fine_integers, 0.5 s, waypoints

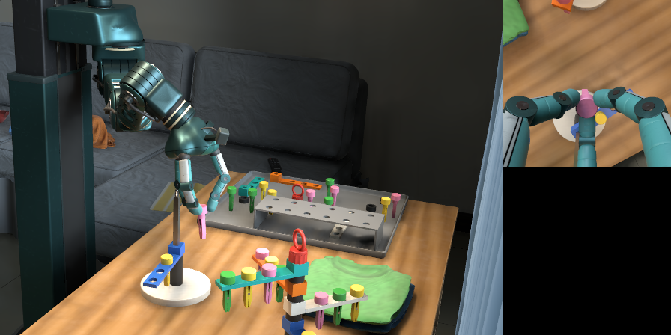R 513 -501 212, 26 -20 -95, -84 -53 -12, 18, tips 0 -17 152, 14 8 152, -16 9 152. Base. Camera 965 -1640 702, -28 90 -32, 95 31 5
51274,-50142,21157,26587,-15083,5090,1818,0,-1720,15227,1418,818,15177,-1611,930,15200,0,0,0

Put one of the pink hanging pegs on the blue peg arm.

43805,-53408,17797,26028,-16808,3597,348,0,-892,14846,500,308,14693,-614,232,14633,12,0,5
